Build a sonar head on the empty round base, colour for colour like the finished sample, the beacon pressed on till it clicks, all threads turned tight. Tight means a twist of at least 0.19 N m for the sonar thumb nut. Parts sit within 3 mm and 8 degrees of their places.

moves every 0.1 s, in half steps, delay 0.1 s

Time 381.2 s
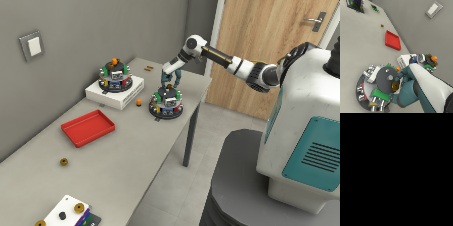C539 R511654493500600500406500467021t515522625i515572625m506543574r490540566l478539560e596613455

R501496496500494500500
R501496498l501500500
hold
Rt500510500i500490500
Rt500512500i500488500
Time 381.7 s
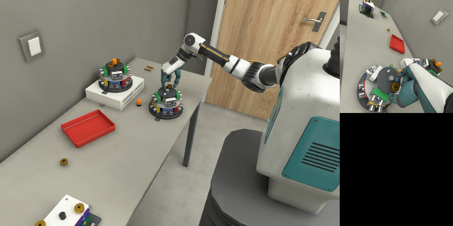C539 R510654493500600500408500461020t515522625i515572626m506543574r490540566l479539560e592613455

Rt500503499i500497499
Rt501508498i501493498m500500499r500500499l500500499
Rt502517495i502486495m500500497r500500497l500500497
Rt502522493i503480493l501500497
R501496498500510500500m500500497r500500497
R501496498500538500500t502522492m500500497r500500497l501501497
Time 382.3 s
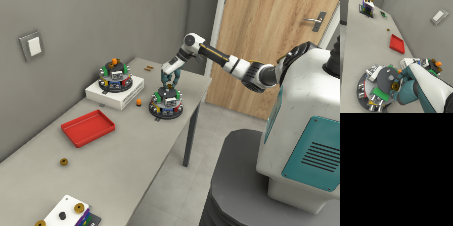C539 R510654493500600500408500461008t515530624i516563625m506544572r490540564l479539557e592614455

R501496498502562500500m500500497
R501496496502574501500t503521493i503481493m500500497r500500497l500500498
R499496496500576502500m500500497r500501497l500500498
R499496496500576500500
R499496496500576500500t505521493m500500497r500501497l500501498
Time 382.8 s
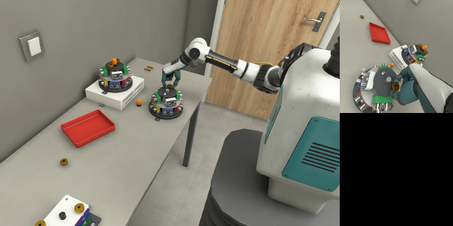C539 R511654493500600500400500510008t513531624i516563625m506544567r490540560l479540554e604614453

R499496496500576500500
R499496496500576500500t508521493m500501497r500501498
R498496499500574500500l500501499
R498496499500574500500
R500496498500576498500t510521493r499501499l500501499
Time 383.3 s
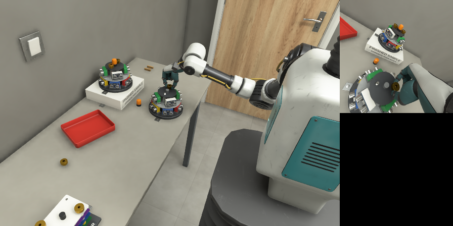C539 R510654493500600500428500569008t511531624i517563625m506545563r490542557l478541552e599627443

R500496498500566498500
R500494498501538498500
Rt514521493r500501500
hold
R501494498500502500500t516522492
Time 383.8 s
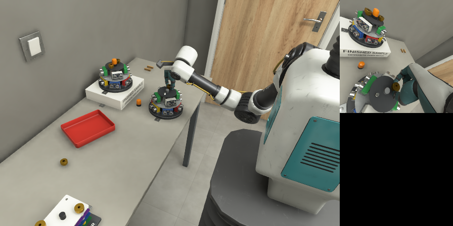C539 R510654493500600500463500593008t508531624i517563625m506545563r490543556l478542551e585635433

hold
hold
Rt516522492
hold
hold
hold
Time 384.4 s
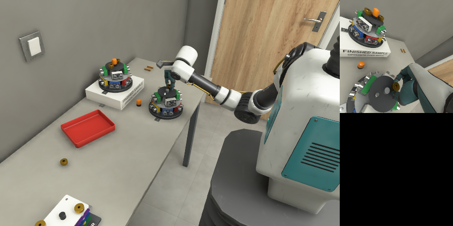C539 R510654493500600500463500593008t512531624i517563625m506545563r490543556l478542551e585635433

R502494500t508520493
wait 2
Rt506517494i501484494
Rt503507498i500493498
Rt500499500i500501500
Rt500498500i500503500
Rt501496500i501505500
R501496498t500492500i500507500m500499504r500498503l500499503
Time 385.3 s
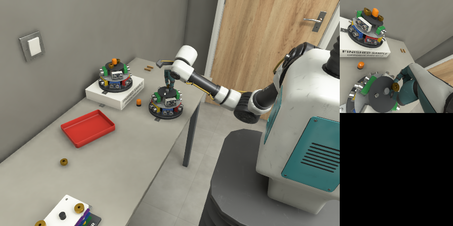C539 R510654493500600500463500593011t517529624i517565625m506545563r490543556l478542551e585634433

Rt498492500i498506500m500498507r500497504
Rt498495500i498503500m500498507r500498506l501498506
Rt498499500m500500506l501499503
R499486496m500501505l500500503
R496472493500496500500r500500502l500500502
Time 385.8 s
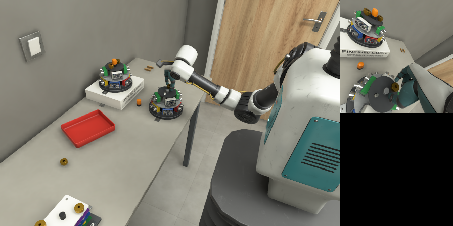C539 R510654493500600500464500593021t516521624i516572625m506543572r490540562l478540556e585634433

R479464482500488500500r500500502
R460468471500480500500r500500502
R446476464500474500500r500500502l501500501
R443484460500472500500
R452490464500476500500
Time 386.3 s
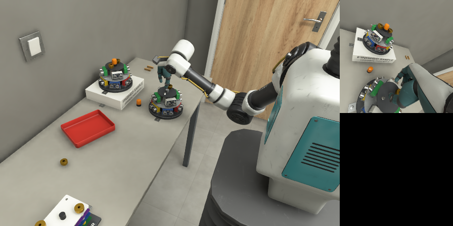C539 R502647487500600500450500587021t515522624i516572625m506543574r490540565l479540559e578634432

R465492474500480500500l500499501
R482494484500488500500
R494496493
hold
hold
hold
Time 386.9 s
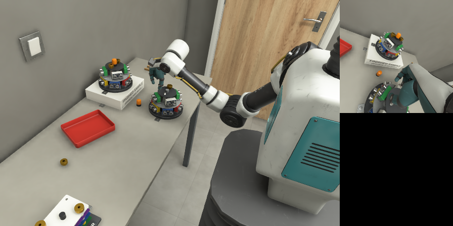C539 R495646483500600500440500580021t515522624i516572625m506543574r490540566l478539560e571635428

hold
hold
R501498498
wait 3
B500502503
B501509515
B502520532
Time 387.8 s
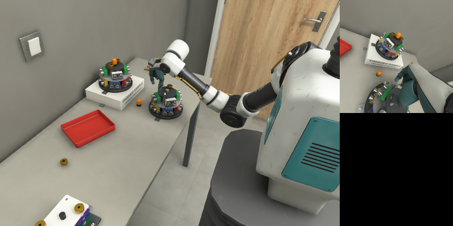C539 R494647482500600500439500580021t515522624i516572625m506543574r490540566l478539560e569635426

B503531548
B504538558
R496496491 B504539561
B503535555
B502526542
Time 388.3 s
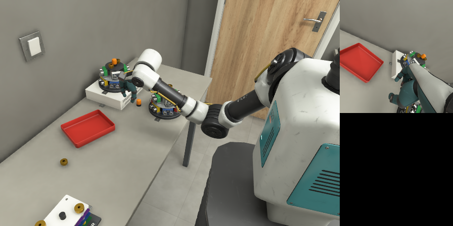C539 R464646450500600500427500568021t515522624i516572625m506543574r490540566l478539560e549635409

B501515525
hold
hold
hold
hold
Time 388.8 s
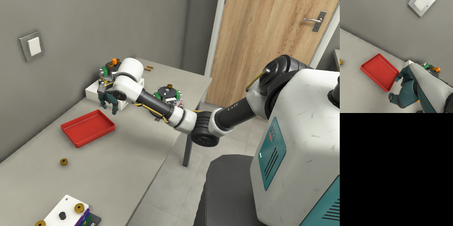C539 R453646434500600500421500562021t515522624i516572625m506543574r490540566l478539560e541635401

hold
hold
hold
hold
hold
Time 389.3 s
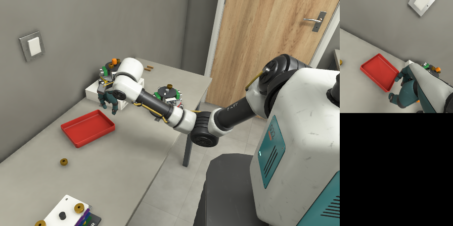C539 R453646434500600500421500562021t515522624i516572625m506543574r490540566l478539560e540635401

hold
R490498484500494500500t500498500i500502500
R478502470500484500500
R464506455500476500500
R453508443500468500500i499501500
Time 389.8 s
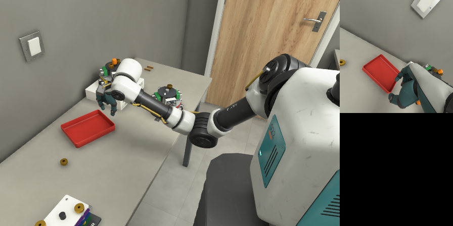C539 R450647431500600500417500556023t515520624i516573625m506544574r490540566l478539560e537636397

R439512428500460502500
R429516419500454502500
R423522412500450500500
R425526411500450500500
R428534415500452502500
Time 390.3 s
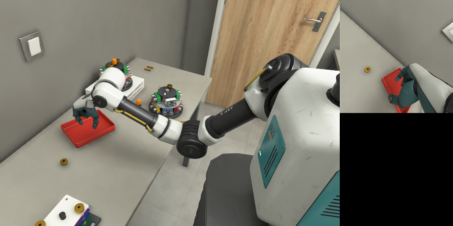C539 R434652414501600500403501525024t515520624i515574625m506544574r490540566l478539560e527634386

R433542420500454502500
R447550433500464502500
R461554452500474502500
R479550472499484502500
R491540488
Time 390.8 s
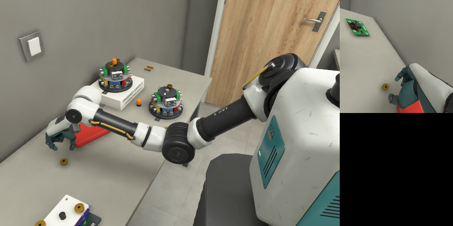C539 R419664395501600500401501489024t515520624i515574625m506544574r490540566l478539560e517628376

R501522496
R503506497500500500500
hold
hold
hold
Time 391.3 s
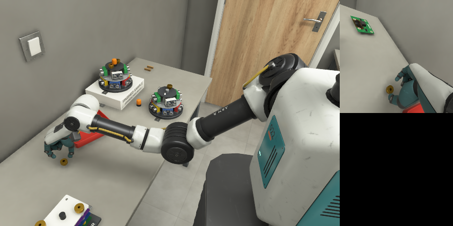C539 R417670394500600500401500486024t515520624i515574625m506544574r490540566l478539560e516628376

R501508504
R499520506
R501530504
R502532500
R501528498502500500500
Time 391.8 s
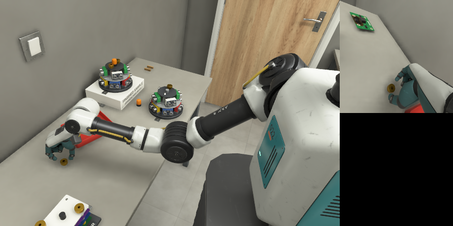C539 R417675395500600500401500486024t515520624i515574625m506544574r490540566l478539560e516628376

R501518498
R501506498
hold
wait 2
Rt500505500i500496500
hold
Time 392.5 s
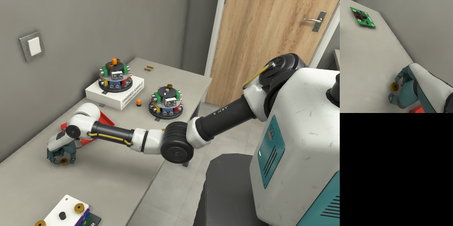C539 R417679395500600500401500486024t515520624i515574625m506544574r490540566l478539560e516628376

Rt500505500i500496500
Rt500504500i500496500
Rt500504500i500496500
Rt500504500i500496500
Rt500504500i500496500
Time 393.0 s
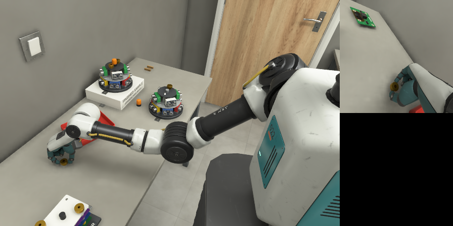C539 R417679395500600500401500486014t515527624i515568625m506544574r490540566l478539560e516628376

Rt500504500i500496500
Rt500499500i500495500
Rt500503499i500497499
Rt500508498i501493498m500500498r500500498l501501498
Rt501513497i502491497m500500497r500500497
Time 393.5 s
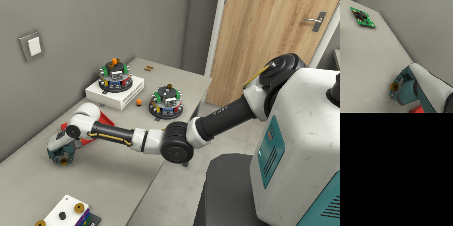C539 R417679395500600500401500486011t515528625i515564626m506544574r490540566l478539560e516628376

R502488500i501491497m500500497l501500497
R504474499i501490497m500500497r500500497l501500497
R513458503500498500500m500500497r500500497
R529446509500492500500m500500497r500500497l500500498
R546438520500486500500m500500497r500500497l500500498
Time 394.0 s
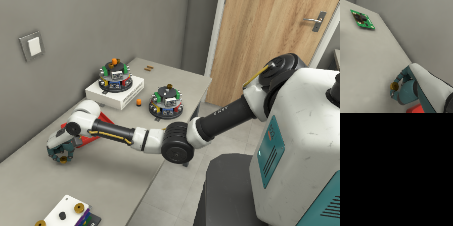C539 R418675395500600500401500485009t515531624i515564625m506544570r490540561l479539555e517628376

R567432529500480500500
R580432534500474500500m500500497r500501497l500501498
R590434538500472500500
R592434539500470498500m500500497l500501498
R592436539500470498500
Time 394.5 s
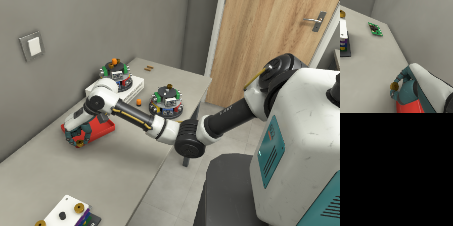C539 R435659403499600501405500468009t515531624i515564625m506544565r490541557l479540552e529634389

R583442535500472498500m500501498r500501499l500501499
R571452528500478498500
R557460521498482499500
R543468516498486499500r499502499
R527478510
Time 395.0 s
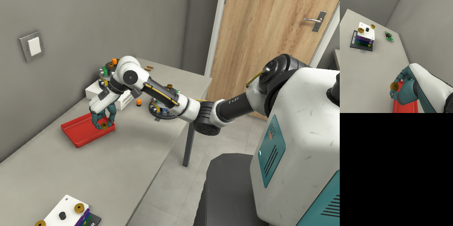C539 R454646412500600501415500448009t515531624i515564625m506545563r490542556l478541551e544630412

R513488503500496500500
hold
hold
hold
hold
B501494494
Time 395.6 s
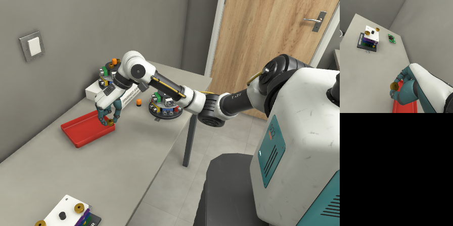C539 R458644413500600501417500444009t515531624i515564625m506545563r490543556l478542551e548628417

B502483483
B503471471
R502500510 B504461463
B505454457
B505451454
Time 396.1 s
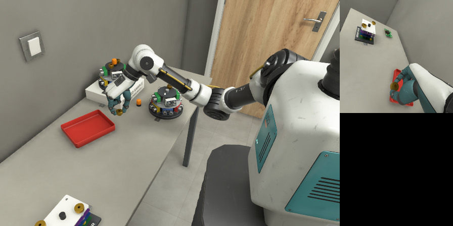C539 R465643432500600501413501451009t515531624i515564625m506545563r490543556l478542551e556628430

B504452454
B504457458
B503465465
B503475474
B502487486
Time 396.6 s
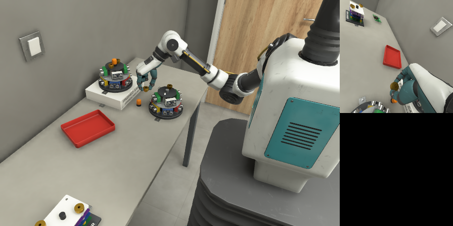C539 R486644473500600500406500466009t515531624i515564625m506545563r490543556l478542551e574628455

hold
hold
hold
hold
hold
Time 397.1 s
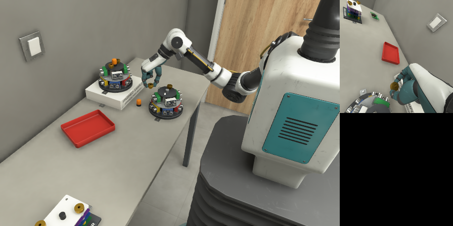C539 R489643477500600501405500468009t515531624i515564625m506545563r490543556l478542551e577628457

Rt502511497
hold
hold
hold
hold
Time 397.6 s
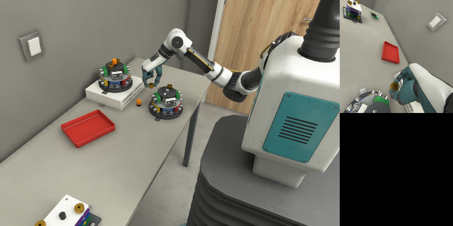C539 R490644478500600500405500468009t516531624i515564625m506545563r490543556l478542551e577628458

R513496501500496500500
R528496504500494500500
R543496506500490500500
R553498506500486500500
R557504507500484500500
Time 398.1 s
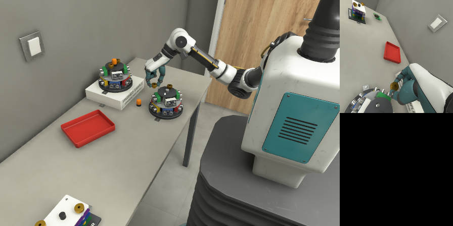C539 R494644479500600501407500464009t516531624i515564625m506545563r490543556l478542551e584625462

R553512506500486500500
R534518504500490500500
R516522500
R504514499
R500504498
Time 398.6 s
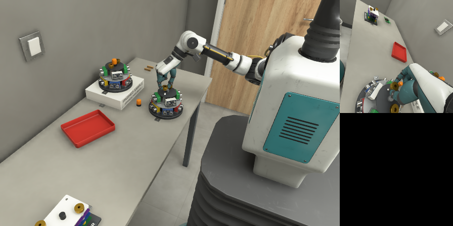C539 R505648481500600501411501454009t516531624i515564625m506545563r490543556l478542551e599615469

hold
hold
hold
R501504498
R503510497502498501500
R501510498
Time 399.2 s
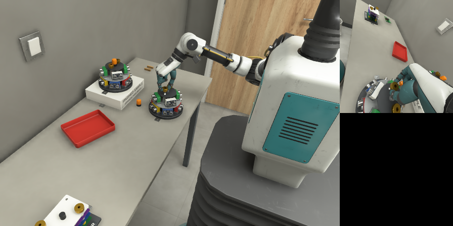C539 R505649481500600501411501455009t516531624i515564625m506545563r490543556l478542551e599616469

R500506498
R500504498
R500504498
R500504498
R500502498502504500500
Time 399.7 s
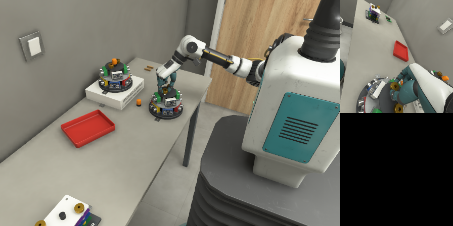C539 R505652481500600502411500454009t515531624i515564625m506545563r490543556l478542551e600617468

R499500496502520500500
R501500496500540500500
R501498496500566500500
R500498498500586500500
R499500496500596500500
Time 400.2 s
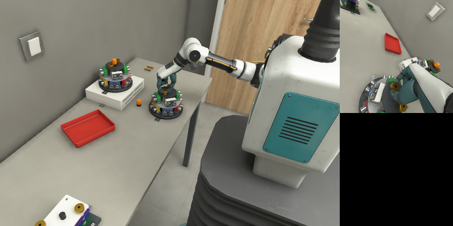C539 R505652481501600502401501487009t514531624i515564625m506545563r490543556l478542551e604618466

R499498496500598500500
R500498498500600500500
R500498498500598500500
R500498498501596498500
R500500498501590498500
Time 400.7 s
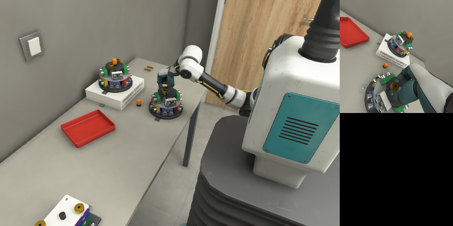C539 R505652481501600500425500567009t515531624i515564625m506545563r490543556l478542551e592639442

R499498496501578498500
R499498496501562498500
R500498498500538498500
hold
hold
